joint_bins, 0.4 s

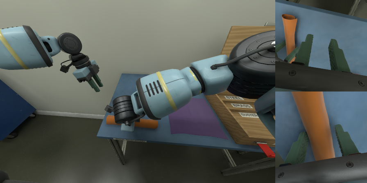R joints 138 -3 -117 104 -99 65 19, 452 59 24, 36 -1 -93, 93 0 36, 50. L joints 142 46 -109 90 117 -78 -51, 553 238 153, 0 -26 -97, 100 -1 0, 30. Torso joints 381. Base. Head 5 42. Camera 207 7 450, 74 7 -67, 9 -100 0

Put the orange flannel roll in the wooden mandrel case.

128 127 128 129 127 128 130 81 128 128 128 128 128 128 128 70 128 128 128 128 128 128
